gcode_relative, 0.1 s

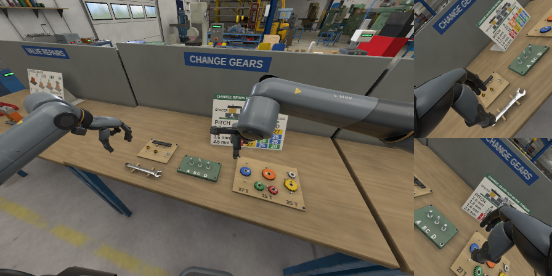R 490 -50 243, 1 0 -100, 100 -2 1, 56, tips 17 11 124, 27 83 125, 6 84 125, -13 40 67. L 481 397 224, -2 1 -100, -93 38 3, 55, tips 17 -6 124, 26 -78 125, 6 -78 125, -13 -40 67. Base. Head 7 42. Camera 133 10 601, 74 9 -67, 12 -99 0

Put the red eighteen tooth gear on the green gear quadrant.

T1 G91 G1 X-2.8 Y-20.0 Z-12.5 A0.1 B0.3 C-0.3 S55.5
T1 M100 (index) -0.2 1.3 0.0
T1 M100 (middle) 0.0 1.7 0.0
T2 G91 G1 X12.8 Y-0.8 Z-8.6 A-0.4 B-0.2 C-4.0 S41.8
T2 M100 (thumb) 0.0 -2.7 0.0
T2 M100 (index) -0.4 3.7 0.0
T2 M100 (middle) 0.0 3.8 0.0
